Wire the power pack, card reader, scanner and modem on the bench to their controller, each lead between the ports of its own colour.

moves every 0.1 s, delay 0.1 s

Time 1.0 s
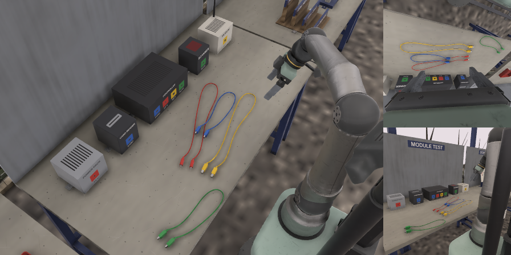C552 R567733473454589497476484404110e596664386

hold
R497502500
R493506501500500500494
R487511502503494500500
R481517502507485500490
R478519502512476501500
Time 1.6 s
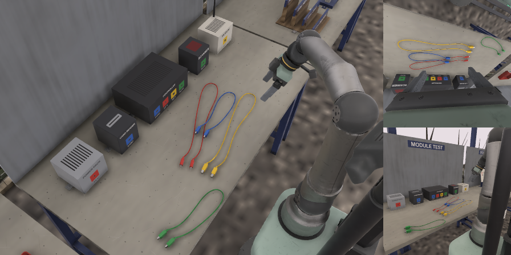C552 R562737473454589496482487402094e596664387

R479518502516467501489
R480517502518462501500
R480517502519460501489
R481517502519459501500
R481517502519459502489
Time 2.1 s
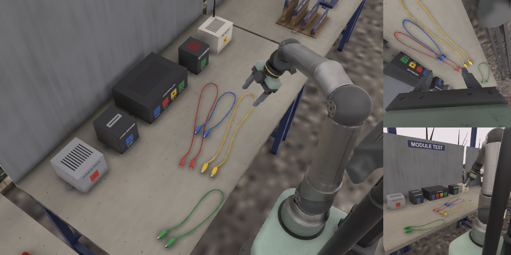C552 R551747474455589494547518413072e594665393

R481517503519459502500
R481517503519459502489
R481517502519460502500
R482517502519460503489
R482517502519459503500
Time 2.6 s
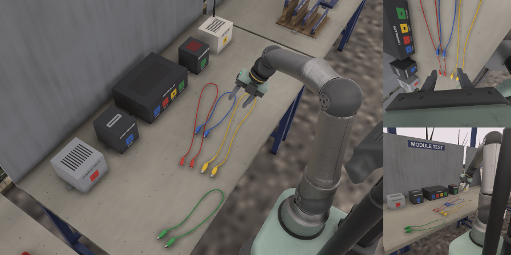C552 R540756475457590492589541481039e591666400

R482517502519459503489
R481517502519459503500
R481518502519459503492
R482518502518459503500e499506519
R482517502518459504500
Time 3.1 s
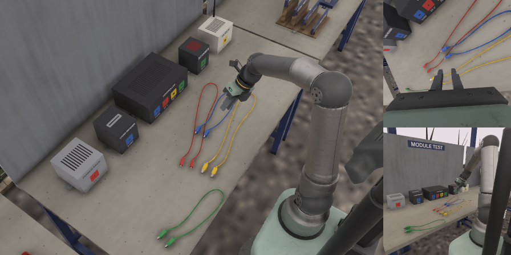C552 R530766476458590490568538562020e588669409

R482517503518459504500
R482518502518459504500
R483519502518459504500
R483519502518459504500
R482519502518459505500
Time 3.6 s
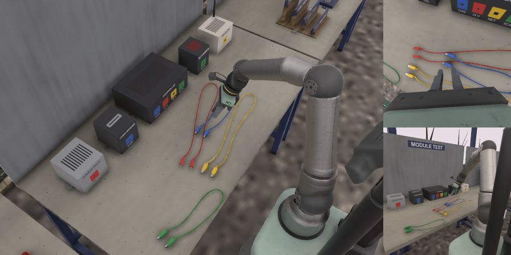C552 R520776477459591488498512599020e587673420

R483519502518459505500
R484519502518460505500
R484519502517460505500
R486520501515464504500
R486522501512471504500
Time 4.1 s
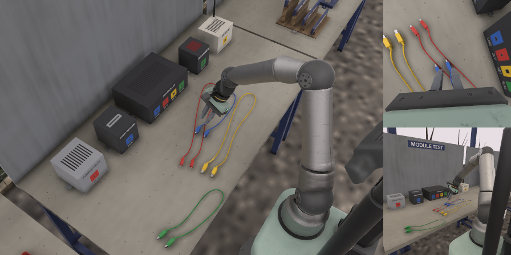C552 R511787478460591486430480568020e586680432

R489520501508480503500
R494516501504490501500
R497509500502497501500
R499504500
hold
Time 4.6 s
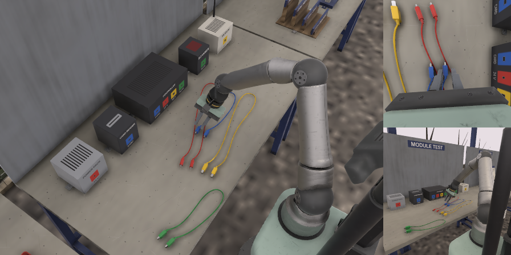C552 R507795478460591486416470545020e585686441

hold
R501501500
R503506497502500503500
R505511494504500506500
R505510496503500505500
R501508499
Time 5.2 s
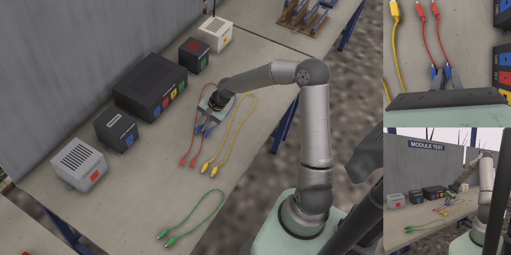C552 R508798477456589489417465544020e588687442

R500506500
R499503500
R497503501500500501500
R495502503500500502500
R493503503498500497500
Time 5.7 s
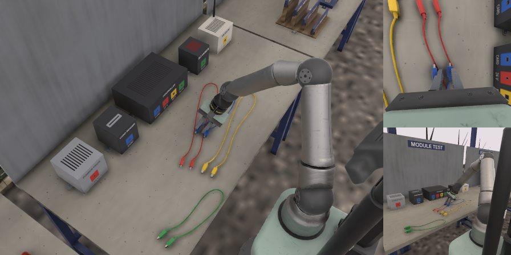C552 R508800477454588490418462544020e590688443

R493504504495500491500
R494505503493500486500
R495505502491500484500
R494503503490500483500
R496504503491500484500
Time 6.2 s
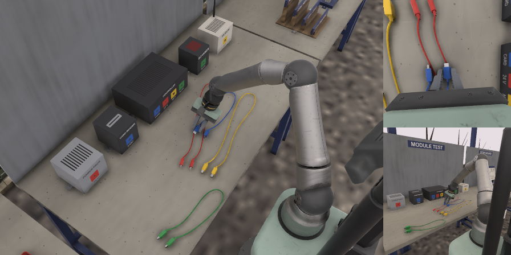C552 R505801478466593483414477546020e578691444

R497502502494500489500
R498500501497500495500
hold
hold
R499499500500500500495
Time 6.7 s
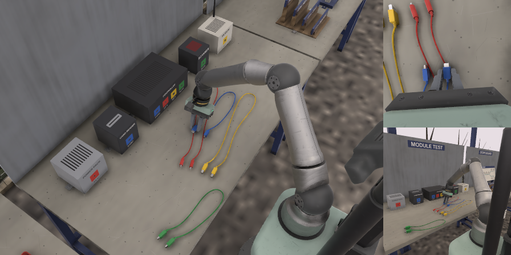C552 R503802479485595472412500547020e569696446

hold
R500500500
hold
hold
R497497500
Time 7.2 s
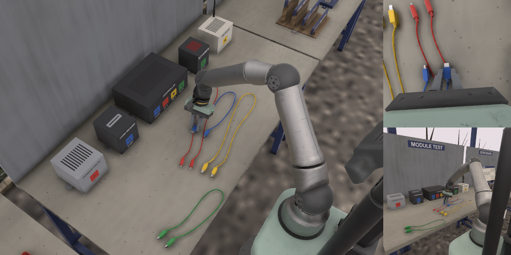C552 R503802479485595472412500547018e569696446

R494494500
R489495500
R485498500
R482500501
R483502501
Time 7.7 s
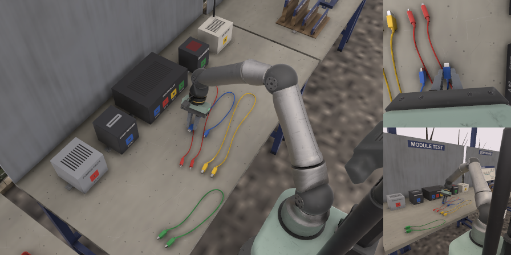C552 R498800479485595472412500547018e566697446

R489507500
R495510500
R498510500
R499507500
R500506500500500500491
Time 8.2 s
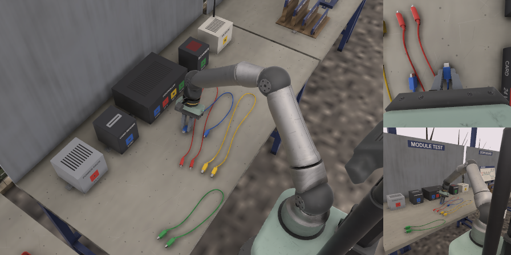C552 R493803479485595472412500547018e563701447

R500505500500500500491
R500505500500500500491
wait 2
R500500500
R499494501500501500500
R498486501500507500500
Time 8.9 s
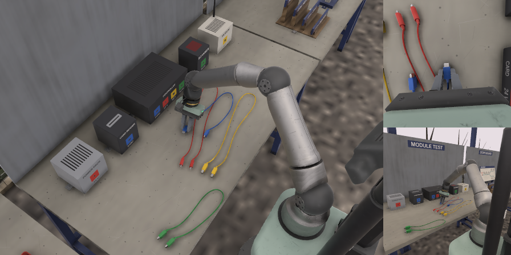C552 R493803479485595472412500547017e563701447

R496482501500514500500
R495483502500521500500
R493484503500526500500
R491486504500529500500
R489488504500530500500
